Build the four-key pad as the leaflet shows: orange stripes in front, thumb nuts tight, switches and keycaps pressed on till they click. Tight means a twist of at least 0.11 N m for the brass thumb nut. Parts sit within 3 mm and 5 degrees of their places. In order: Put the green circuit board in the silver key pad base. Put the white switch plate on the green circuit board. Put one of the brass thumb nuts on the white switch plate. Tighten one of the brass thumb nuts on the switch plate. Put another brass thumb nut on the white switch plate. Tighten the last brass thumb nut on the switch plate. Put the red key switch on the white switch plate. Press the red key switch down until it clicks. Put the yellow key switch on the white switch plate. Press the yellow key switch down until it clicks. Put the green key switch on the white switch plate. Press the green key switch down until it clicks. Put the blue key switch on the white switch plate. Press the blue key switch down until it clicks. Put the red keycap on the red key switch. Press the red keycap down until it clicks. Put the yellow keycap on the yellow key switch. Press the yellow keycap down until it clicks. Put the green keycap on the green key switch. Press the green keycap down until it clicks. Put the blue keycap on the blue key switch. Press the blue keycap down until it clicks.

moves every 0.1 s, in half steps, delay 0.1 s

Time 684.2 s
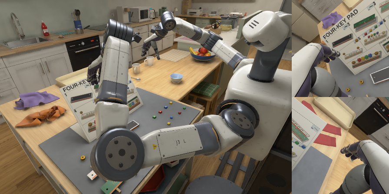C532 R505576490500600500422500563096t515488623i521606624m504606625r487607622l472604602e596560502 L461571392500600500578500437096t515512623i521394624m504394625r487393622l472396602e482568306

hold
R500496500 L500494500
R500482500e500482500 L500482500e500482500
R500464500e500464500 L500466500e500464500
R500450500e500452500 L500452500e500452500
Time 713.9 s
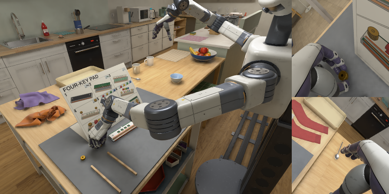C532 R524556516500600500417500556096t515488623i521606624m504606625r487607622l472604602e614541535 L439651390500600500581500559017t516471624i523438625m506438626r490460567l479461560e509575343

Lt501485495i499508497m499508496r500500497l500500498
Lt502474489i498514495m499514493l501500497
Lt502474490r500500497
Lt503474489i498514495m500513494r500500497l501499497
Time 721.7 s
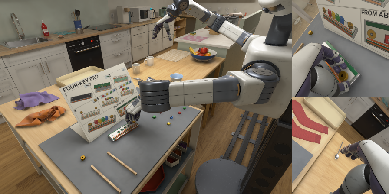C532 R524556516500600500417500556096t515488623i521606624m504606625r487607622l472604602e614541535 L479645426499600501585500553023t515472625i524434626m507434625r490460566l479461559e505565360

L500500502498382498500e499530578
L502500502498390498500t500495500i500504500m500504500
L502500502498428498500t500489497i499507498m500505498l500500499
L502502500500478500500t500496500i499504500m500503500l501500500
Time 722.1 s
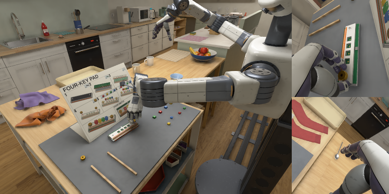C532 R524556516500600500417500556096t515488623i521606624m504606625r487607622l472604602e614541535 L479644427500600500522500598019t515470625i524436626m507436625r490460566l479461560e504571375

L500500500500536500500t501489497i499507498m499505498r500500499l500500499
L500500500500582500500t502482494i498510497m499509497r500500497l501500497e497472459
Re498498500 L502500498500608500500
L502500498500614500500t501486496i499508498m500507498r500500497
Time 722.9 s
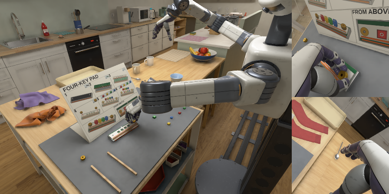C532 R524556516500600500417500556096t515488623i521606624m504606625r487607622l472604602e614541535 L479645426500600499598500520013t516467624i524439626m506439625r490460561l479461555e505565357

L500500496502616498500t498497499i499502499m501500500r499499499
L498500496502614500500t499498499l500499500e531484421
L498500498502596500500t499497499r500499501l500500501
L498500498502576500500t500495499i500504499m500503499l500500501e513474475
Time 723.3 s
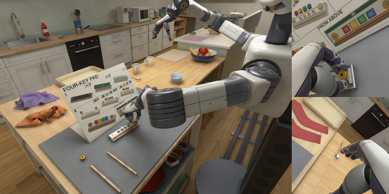C532 R524557516500600500417500556096t515488623i521606624m504606625r487607622l472604602e614540535 L479645426500600499582499443014t515467624i524439626m507437625r490459559l479460554e510562339

L498500498502564498500t500492498i500505498m500504498r500499499l500499500
L498500498502556498500t500494499i500504499m500503499
L498500500502530500500t500499500i499501500m500501500r500500499l500500499
L498500500500500500500t500502500i499498500m500498500r500501501l500501500
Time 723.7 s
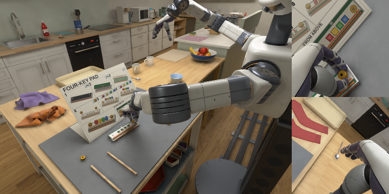C532 R524556516500600500417500556096t515488623i521606624m504606625r487607622l472604602e614540535 L479645426500600500551500414014t515467624i524439625m507437625r490458559l478459554e512556336

L500500500500470500500t500504500i499496500m500496500
L500500500500448500500
L500500500500434500500m500498500
L500500502500418500500i500498500
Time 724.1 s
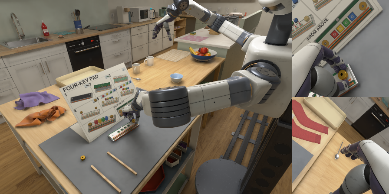C532 R524556516500600500417500556096t515488623i521606624m504606625r487607622l472604602e614540535 L479645426500600500570500429021t515471624i523435625m507434625r490459560l478460554e512559335

L500500504500398500500t500501500i500499500r500500502l501501502e475514560
L500500504500386502500l501501504
L499500506498384502500e471510597
L500502504498382500500t500501500r500500502l500500503
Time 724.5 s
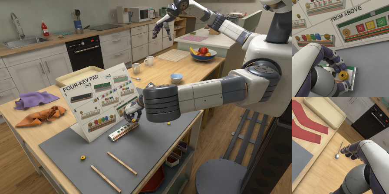C532 R524556516500600500417500556096t515488623i521606624m504606625r487607622l472604602e614539535 L479645426500600501600500492022t515471624i523434625m507434625r490460562l479461556e508562345

L498498504498382500500r500500502e480518602
L500500502498382500500r500500502l500500502
L502500502498384498500r500500502e494522588
L502500502498382498500r500500502
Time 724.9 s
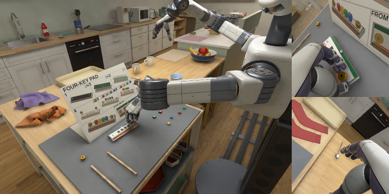C532 R524556516500600500418500557096t515488623i521606624m504606625r487607622l472604602e614541535 L479645426499600501573500568023t515472624i523434625m507434625r490460564l479461559e504566364

L500500502498386498500t500497500i500504500m500504500
L500502502498422498500t501492499i500504499m499504499
L500500500500474500500t500498500i500503500m500502500
L502500500500532500500t501490497i500505498m499505498l500500499e500484486
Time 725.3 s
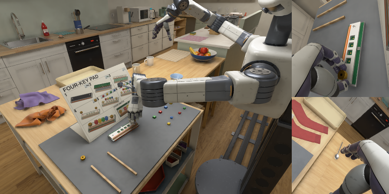C532 R524556516500600500417500557096t515488623i521606624m504606625r487607622l472604602e614541535 L479645427500600500517500598016t515468624i523437625m506436625r490460566l479461560e505572377

L502500498500578500500t502479492i499511496m499511495r500500497l501500497
L502500498500604500500t503471487i498515494m499515493
L502500498500614500500t503469485i497515494m500516492r500500497e498468427
L502498496500618500500t502469484i497515494r500500497l501499497
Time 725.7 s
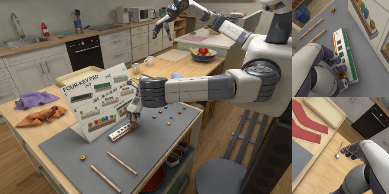C532 R524557516500600500417500556096t515488623i521606624m504606625r487607622l472604602e614540535 L479645427500600500566500575011t517465623i524440624m505438624r490460563l479461557e504569371

L500498496500618500500t501470486i498514495
L500498496500616500500t500473487i498513495m499514493r500500497e518476397
L500498496500618500500t499476489i498510496m499512495r500500497l500500498
L498498496500618500500t499480491i498507497m499509496l500500498
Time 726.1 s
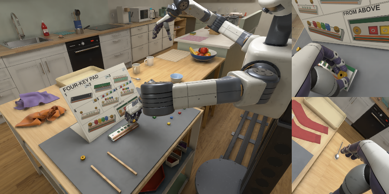C532 R524556516500600500417500556096t515488623i521606624m504606625r487607622l472604602e614541535 L479645426500600500600500503010t517465623i523441624m506438624r490460560l480460554e506564353

L498498496502618500500t498486494i499505498m500507497r500499497l500500498e532486411
L496498496502600500500t497488496i500504499m500506498l500499498
L496498496502580500500t497487495i499506498m500507497e516470470
L496500498502566500500t498482493i499508497m500509496r499499499
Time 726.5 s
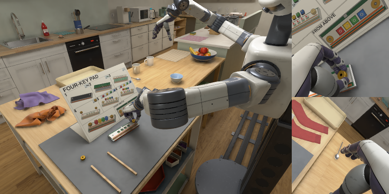C532 R524556516500600500417500556096t515488623i521606624m504606625r487607622l472604602e614541535 L480645426500600499575499434012t517466623i524440624m506438624r491459557l479460552e511561337

L496498498502558500500m500510496l500499500
L494498499502538500500t500477491i498511497m499513495r499499499
L494498499t500474489i498512496m499515494r500498499
hold
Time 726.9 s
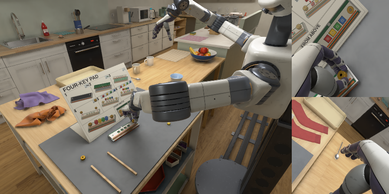C532 R524556516500600500417500556096t515488623i521606624m504606625r487607622l472604602e614541535 L480645426500600500549500413011t516465623i524441624m506438624r490458556l478459551e512556336

Lt499476490i498510496m500513494
Lt499480492i498508497m500511495
L496498500500498500500t499489497i499504499m500506498
L496498498500494500500t500499500i501500500m499500500
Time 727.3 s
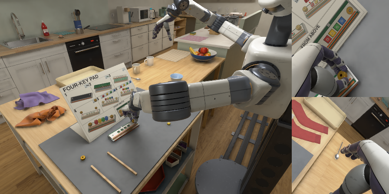C532 R524556516500600500417500556096t515488623i521606624m504606625r487607622l472604602e614541535 L480645426500600500549500413011t516466623i524441624m506438625r490457556l478458551e512555336

L498500498500478500500t500502500i500498500m500498500e504522486
L500502498500452500500t500502500i500497500m500497500e504548480
L498502498500432500500
L498500500500416500500
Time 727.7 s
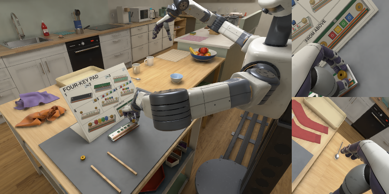C532 R524556516500600500417500556096t515488623i521606624m504606625r487607622l472604602e614541535 L480645426501600500567499426017t516468624i524438625m506435625r490457556l478458551e512560334

L500498504500400502500m500501500
L500500504500386502500
L500500504500384500500e469514593
L500500502500382500500
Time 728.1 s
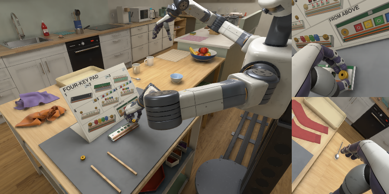C532 R524556516500600500417500556096t515488623i521606624m504606625r487607622l472604602e614541535 L479645426500600501599500488018t516469624i524437625m506435625r490457556l478458551e509566342

L500500502498382500500t500500499
L500502502498384498500e486526601
L500502504498382498500
L500502504498384498500t501498500e496524584
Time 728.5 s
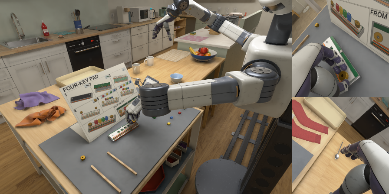C532 R524556516500600500417500556096t515488623i521606624m504606625r487607622l472604602e614540535 L479644426500600501576499565018t516470623i524437625m506436625r490457556l478458551e505570361

L502504502498384498500t500501500i500499501m500501500r500501502l500501502e499516578
L500498502498414500500t500498500i499501500m500502499r500503510l501502508e502502553
Lt501483495i498509497m500510496r500503508l501502506
L502500500500520498500t503467486i497517493m499517492r500501503l500500502
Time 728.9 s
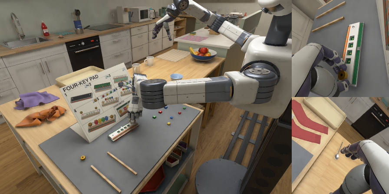C532 R524556516500600500417500556096t515488623i521606624m504606625r487607622l472604602e614540535 L479645426500600500518500598017t516469623i524437625m506437625r490459562l479460556e505573376

L502500498500570498500t504467484i497517493m499517492r500500497l500500498e496476467
L500500498500600500500t503467483i497517493m499516492
L502500498500612500500t503466481i497519492m500517491r500500497l501499498
L500498498500616500500t501468483m501515493r500500497l501499498e504468418
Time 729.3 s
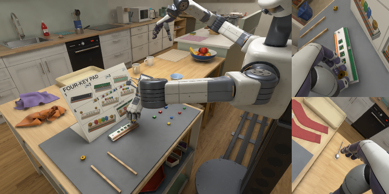C532 R524557516500600500418500557096t515488623i521606624m504606625r487607622l472604602e614541535 L479645427500600500563500578010t519464622i522439624m504440624r490460561l479460555e504570371

L500498496500618500500t499472486i499517493m501514493l500499498
L500500496502618500500t497475488i499516494m501512494r500499497l500500498
L500500498502618500500t496478490i499512496m500510495l500500498e524482396
L498500498500618500500t495483493i498509497m500508497l500499498
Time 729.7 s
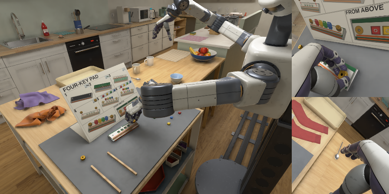C532 R524556516500600500417500556096t515488623i521606624m504606625r487607622l472604602e614541535 L479645426500600500600500507010t520465622i524439624m506440624r490459558l479459553e506565353

L498500498500618500500t494486495i499507498m500506498r499499499
L498500498502604500500t495488496m500506498e528486435
L498500498502584500500t496489496i499506498m500506497r500499499e516474468
L498500498502570498500r500499499
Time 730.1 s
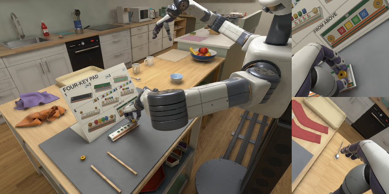C532 R524557516500600500417500557096t515488623i521606624m504606625r487607622l472604602e614540535 L480645426500600499577500436012t515466623i524439624m506438625r490458556l478458551e511562337

L496500498502562498500t499490496i499505498m500506497
L496500498502536500500t500496499i500502499m500503499
L496500500502508500500t501501500i500499500m500500501r500501501
L498500500500474500500t500503500i500497500m500497500
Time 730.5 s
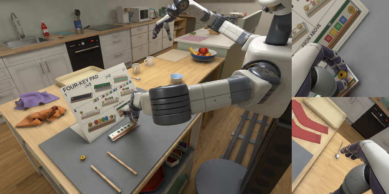C532 R524556516500600500417500556096t515488623i521606624m504606625r487607622l472604602e614540535 L479645426500600500550500414013t515466623i525439624m506438624r490457556l478458551e512557335

L500500500498450500500m500498500
L500500500500436500500
L500500502500422500500
L500500502500402500500e478514552
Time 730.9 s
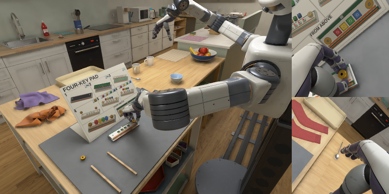C532 R524556516500600500417500556096t515488623i521606624m504606625r487607622l472604602e614540535 L479645425500600500577499437018t515469623i524436624m506435625r490458557l478458551e512560335

L500500504500390502500
L500498504500384502500
L500500504500382500500i500501500e474514604
L500500504498382500500t500499500
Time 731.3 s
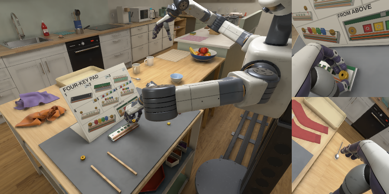C532 R524556516500600500417500556096t515488623i521606624m504606625r487607622l472604602e614540535 L479645426500600501600500508018t515469623i524436624m506435625r490458557l478458551e507564348

L500500504498382500500
L500502502498382498500e493528594
Re500498500 L500502502498382498500
L500500502498382498500t501501501i499498501r500500502l500501502e502526573
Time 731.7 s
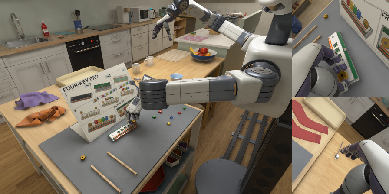C532 R524556516500600500417500556096t515488623i521606624m504606625r487607622l472604602e614540535 L479645426500600501561500579018t515469623i524437624m506436625r490458557l478458551e504568367

L502502500500414498500t501499501i499499501m500501500r500501509l501503508
Lt502485496i498507498m500508497r500501507l501502506
L502500498500520500500t504469487i498516494m500516493r500500502l501500502
L502500500500570500500t505461479i497521491m499520490r500500497l501500498
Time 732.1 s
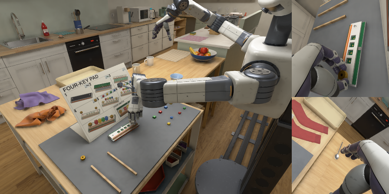C532 R524556516500600500417500557096t515488623i521606624m504606625r487607622l472604602e614540535 L479645426500600500519500598013t516466623i523438624m506438624r490460564l479461557e505572377

L500500498500600500500t504463480i497519492l501500498e498472449
L500498498500612500500r500500497l500500498
L502498496500616500500t501466481i497518493m502516492r500500497l500500498e504468418
L500498496500620500500t500470484i498516494m503514493l500500498
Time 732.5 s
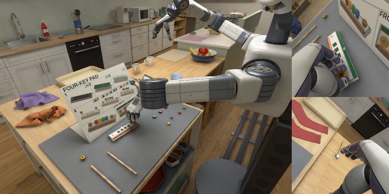C532 R524556516500600500417500556096t515488623i521606624m504606625r487607622l472604602e614540535 L479645427500600500577500564008t519463622i523439624m502441623r490459560l479460555e504568368

L500498496500618500500t498474488i499514495m503512495r500499497l500499498e518480401
L498498496500618500500t497478491i499511497m501510496l500499498
L498500496500620500500t496482493i499508498m500508497e530484401
L498500498502618500500t495487495i498506498m500506497r499499499l500499499
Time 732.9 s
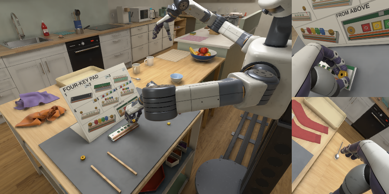C532 R524556516500600500417500556096t515488623i521606624m504606625r487607622l472604602e614541535 L479645426500600499599499487010t518465623i524440624m505440624r490459557l479460552e507564348

L498500496502606500500t495491497i499503499m501504498e525478439
L498500496502586500500t496495498i499501499m501503498r499499499l500499499
L498500498502570500500t498494498m501505498r500499499e507470489
L498500498502562500500t499487496i499505498m500508497r500499500
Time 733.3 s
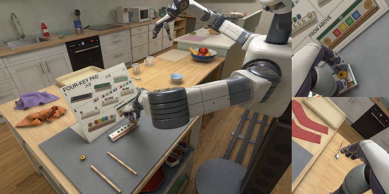C532 R524556516500600500417500556096t515488623i521606624m504606625r487607622l472604602e614540535 L480645426500600499568499427013t514466623i524439624m506437625r490458556l478458551e512560336

L496498500502542500500t501480492i498509497m500512495
Lt502473488i498513496m499516493
Lt502474488i498512496m499515493
Lt502475489i498511496m499514494
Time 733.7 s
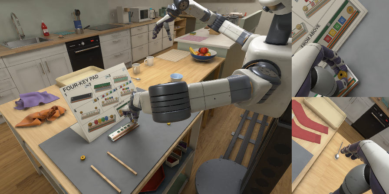C532 R524556516500600500417500556096t515488623i521606624m504606625r487607622l472604602e614540535 L480645426500600500549500413011t515465623i524440624m506438624r490457556l478458551e512556336

Lt502477491i498509497m500513495
Lt501487495i498505498m501507497
L496500500500496500500t500499500i500501500m500501500
L498500500500482500500t500502500i500498500m500498500
L498502500500460500500t500502500i500498500m499497500
L498502500500442500500
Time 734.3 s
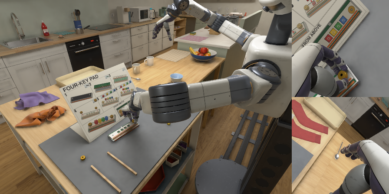C532 R524556516500600500417500556096t515488623i521606624m504606625r487607622l472604602e614540535 L479645426500600500553500415014t515467624i525440625m505437625r490457556l478458551e512556336

L500500500500430500500
L502498502500412500500m500501500
L502500504500394500500e474516565
L500500504500386502500
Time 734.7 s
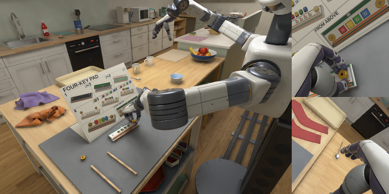C532 R524556516500600500417500556096t515488623i521606624m504606625r487607622l472604602e614540535 L479645426501600500587499450017t515468623i524437625m505435625r490457556l478458551e511562338

L500500504498382502500e471510597
L500500502498384500500
L500500502498382500500e482514603
L500500502498384498500
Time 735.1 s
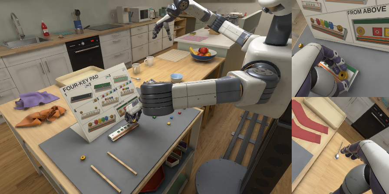C532 R524556516500600500417500556096t515488623i521606624m504606625r487607622l472604602e614540535 L479645426500600501596500529017t515469623i524438624m505437625r490457556l478458551e505565356

L500500502498384498500t500498499
L500502502498382498500e501534575
L500502502498392498500t501502501i500498501m501499501r500503510l501503509
L500502502500436500500t502485496i498506498m501507497r500502508l501502508
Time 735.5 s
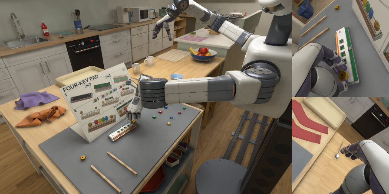C532 R524556516500600500417500556096t515488623i521606624m504606625r487607622l472604602e614540535 L479645426500600500543500590016t514469623i524438624m505437625r490457556l478458551e504570373

L500502500500490500500t504470487i497514495m500515493r500501504l501501504
L500498500500548500500t506460479i497520492m500520490r500500497l501499498e497480477
L500498498500588500500t506463480r500500497
L500498498500610500500i497520492r500500497l500500498e497466435
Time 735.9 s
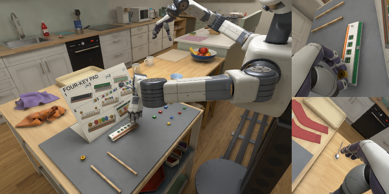C532 R524557516500600500417500556096t515488623i521606624m504606625r487607622l472604602e614540535 L479645427500600500530500595011t515465622i523439624m506439624r490459562l479460556e505572376

L498498498500616500500t505466482i496516493m496517491r500499497l500500498
L500498498500618500500t504471487i496513496m495514494l500500498e506472410
L500498498500616500500t503478491i497509497m497510496r500499497l500499498
Re500500500 L500498496500616500500t501483494i499507498m500506498l500499498e520478400
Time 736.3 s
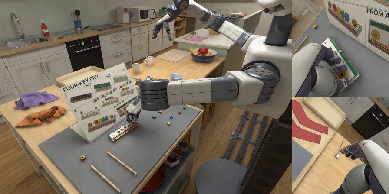C532 R524556516500600500417500556096t515488623i521606624m504606625r487607622l472604602e614540535 L479645426500600500589500545011t517465623i523439624m506440624r490459559l479460554e505566361

L500500496502618498500t499488496i500506498m501503499r500499498
L500500498502616498500t497491497i500505498m500502499l500499499e531486407
L500500498502612500500t497493498i499504499m500502499r500499499l500499499
L500500498502594500500t498492497i499505498m500503498e519474458
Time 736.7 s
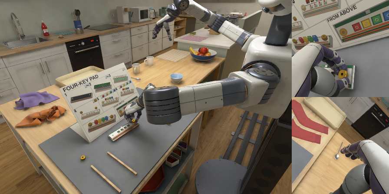C532 R524556516500600500417500556096t515488623i521606624m504606625r487607622l472604602e614540535 L479645426501600499594499465012t517466623i524438625m506439625r490458557l478459552e509562341

L500500498500574500500t500485495i498509497m500508497
L500500498500566498500t501481493i498512496m500510496
L500500500502550498500t500489496i499507498m500506498
L498498500t500499500i500501500m500501500
